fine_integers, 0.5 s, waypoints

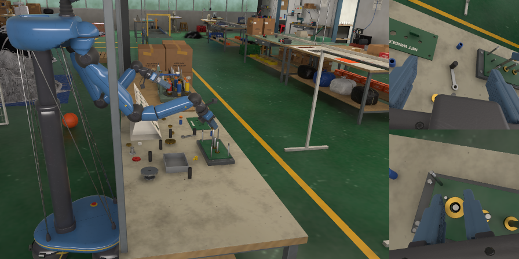R 721 -357 950, 61 9 -79, 14 -99 0, 26. L 581 4 1108, 77 -33 -54, -22 -94 25, 94. Base. Camera -159 -1866 1621, 42 83 -37, 90 -44 3
72090,-35732,94981,-29201,-2040,-10005,2616,58071,416,110832,25006,-1186,12799,9400,0,0,0

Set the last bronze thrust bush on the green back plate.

72098,-35764,89685,-29199,-2043,-10002,36,58062,423,110835,25003,-1185,12800,9400,12,-16,-1
